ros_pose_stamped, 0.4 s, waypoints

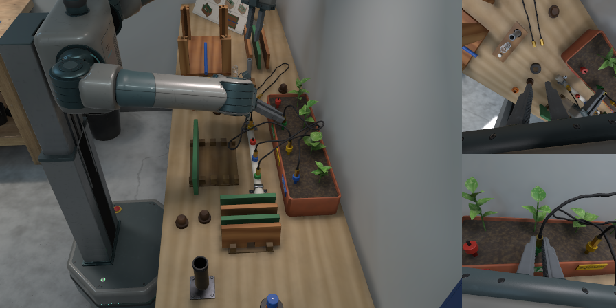R 687 7 134, 87 -16 -47, -18 -98 1, 13. L 606 323 300, -16 -21 -97, 79 -62 0, 28. Base. Camera 438 -1171 1055, 4 73 -68, 100 -6 0
right_pose: {position: {x: 0.6873, y: 0.0072, z: 0.1343}, orientation: {x: 0.853, y: -0.076, z: 0.514, w: 0.049}}
right_gripper: {position: 0.0131}
left_pose: {position: {x: 0.6063, y: 0.3225, z: 0.3000}, orientation: {x: 0.892, y: 0.433, z: -0.118, w: 0.059}}
left_gripper: {position: 0.0277}
base: {forward: 0.0000, left: 0.0000, turn_left: 0.000}

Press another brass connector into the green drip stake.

right_pose: {position: {x: 0.6871, y: 0.0072, z: 0.1266}, orientation: {x: 0.863, y: -0.074, z: 0.497, w: 0.049}}
right_gripper: {position: 0.0000}
left_pose: {position: {x: 0.6077, y: 0.3227, z: 0.2998}, orientation: {x: 0.892, y: 0.433, z: -0.118, w: 0.058}}
base: {forward: -0.0001, left: 0.0000, turn_left: 0.000}
